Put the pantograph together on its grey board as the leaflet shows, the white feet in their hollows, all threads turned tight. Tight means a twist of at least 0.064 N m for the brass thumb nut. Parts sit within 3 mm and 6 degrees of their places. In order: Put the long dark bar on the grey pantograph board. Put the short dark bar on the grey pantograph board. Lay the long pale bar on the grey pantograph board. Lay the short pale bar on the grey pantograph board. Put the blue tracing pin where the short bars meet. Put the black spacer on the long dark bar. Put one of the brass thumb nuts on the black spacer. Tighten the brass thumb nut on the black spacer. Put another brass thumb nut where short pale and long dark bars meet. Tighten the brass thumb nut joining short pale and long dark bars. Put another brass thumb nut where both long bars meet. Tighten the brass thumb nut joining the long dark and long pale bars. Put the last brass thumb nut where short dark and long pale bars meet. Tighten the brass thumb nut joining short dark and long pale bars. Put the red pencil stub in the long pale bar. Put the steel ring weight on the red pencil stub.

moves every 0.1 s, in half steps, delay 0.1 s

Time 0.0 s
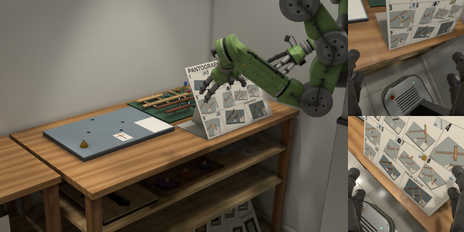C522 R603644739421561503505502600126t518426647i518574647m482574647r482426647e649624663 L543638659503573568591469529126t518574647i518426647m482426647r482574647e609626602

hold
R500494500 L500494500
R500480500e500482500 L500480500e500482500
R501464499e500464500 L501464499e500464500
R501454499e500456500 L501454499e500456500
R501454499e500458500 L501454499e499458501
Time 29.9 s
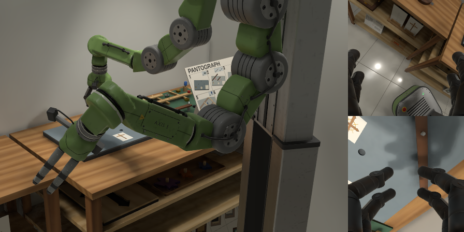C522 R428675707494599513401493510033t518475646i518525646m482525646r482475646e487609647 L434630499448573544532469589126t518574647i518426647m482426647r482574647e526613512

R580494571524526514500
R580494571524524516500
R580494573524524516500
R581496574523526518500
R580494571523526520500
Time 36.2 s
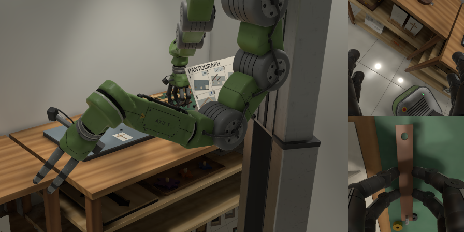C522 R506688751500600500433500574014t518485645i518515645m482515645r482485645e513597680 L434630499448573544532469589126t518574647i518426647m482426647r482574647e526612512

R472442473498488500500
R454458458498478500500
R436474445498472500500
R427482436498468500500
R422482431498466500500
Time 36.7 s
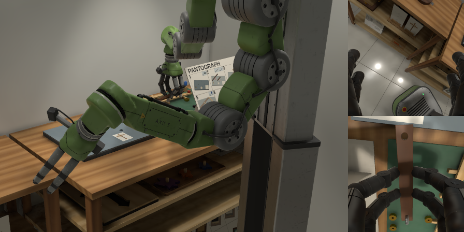C522 R496675743500600500423500563014t518485645i518515645m482515645r482485645e510603667 L434630499448573544532469589126t518574647i518426647m482426647r482574647e526612512

R420482429498464500500
R420482429498464502500
R420482429498464502500
R420484431498464502500e482512463
R422484433500466502500e481510467
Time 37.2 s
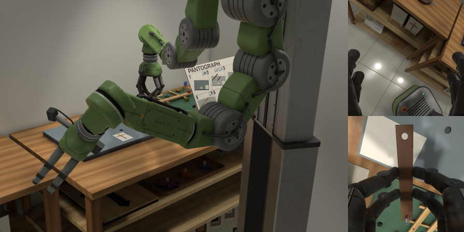C522 R473670724500600500406500535014t518485645i518515645m482515645r482485645e504607653 L434630499448573544532469589126t518574647i518426647m482426647r482574647e526612512

R424484433498466502500e482504471
R433484439498470500500e481500479
R442488446498474500500
R452490458498478502500
R465492468500484502500
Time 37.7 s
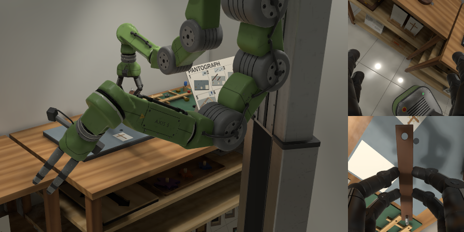C522 R454666707501600500400501506014t518485645i518515645m482515645r482485645e500609646 L434630499448573544532469589126t518574647i518426647m482426647r482574647e526612512

R477494478500490502500
R488494486498494502500
R495496493
R500498498500498500500
hold
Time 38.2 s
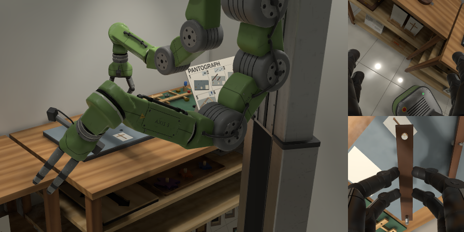C522 R448665702500600500400500497014t518485645i518515645m482515645r482485645e498608644 L434630499448573544532469589126t518574647i518426647m482426647r482574647e526612512

hold
L502500498
R502508500e500512500 L502510498e498512500
R502526500e498528500 L502526498e498528500
R502540498e500544500 L502540500e498542500
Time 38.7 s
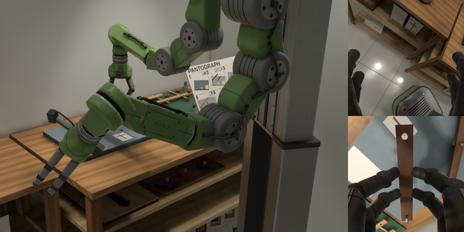C522 R448667702500600500400500496014t518485645i518515645m482515645r482485645e498609644 L434632499448573544532469589126t518574647i518426647m482426647r482574647e526613512

R500544498e500548500 L502546500e498548500
R500544498e500548500 L502546498e498548500
R502536500e500540500 L502536498e498538500
R504520501e500524500 L502520498e498522500
hold
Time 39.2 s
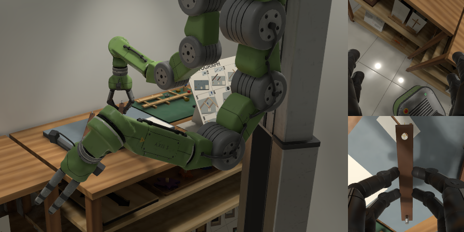C522 R447678702500600500400500496014t518485645i518515645m482515645r482485645e498621644 L434644499448573544532469589126t518574647i518426647m482426647r482574647e526625512

R502500498
hold
hold
hold
E492500
E469499
